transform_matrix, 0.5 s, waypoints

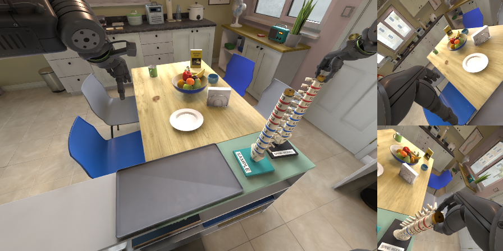R 578 -567 408, 0 1 -100, 98 -19 0, 10, tips 6 23 105, 17 55 105, 6 38 58, -9 35 52, -18 34 48. L 556 119 434, 0 0 -100, -100 0 0, 81, tips 13 10 103, 18 -89 104, 3 -90 105, -11 -90 102, -24 -88 86. Base. Head -8 44. Camera 136 -13 662, 71 -10 -70, -14 -99 0
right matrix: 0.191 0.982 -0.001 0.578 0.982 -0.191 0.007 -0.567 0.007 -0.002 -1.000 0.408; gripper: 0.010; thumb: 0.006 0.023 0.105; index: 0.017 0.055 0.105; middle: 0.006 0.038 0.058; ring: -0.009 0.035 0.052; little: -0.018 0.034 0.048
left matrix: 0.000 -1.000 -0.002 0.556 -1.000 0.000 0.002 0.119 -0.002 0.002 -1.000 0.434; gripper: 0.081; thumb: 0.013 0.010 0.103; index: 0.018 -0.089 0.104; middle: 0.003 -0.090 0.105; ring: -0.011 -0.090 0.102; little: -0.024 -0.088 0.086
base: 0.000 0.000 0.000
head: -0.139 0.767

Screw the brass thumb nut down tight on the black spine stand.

right matrix: 0.192 0.981 -0.001 0.577 0.981 -0.192 0.007 -0.567 0.006 -0.003 -1.000 0.408; gripper: 0.017; thumb: 0.012 0.019 0.105; index: 0.013 0.061 0.105; little: -0.017 0.034 0.048
left matrix: 0.000 -1.000 -0.002 0.555 -1.000 0.000 0.000 0.119 0.000 0.002 -1.000 0.435
head: -0.141 0.767
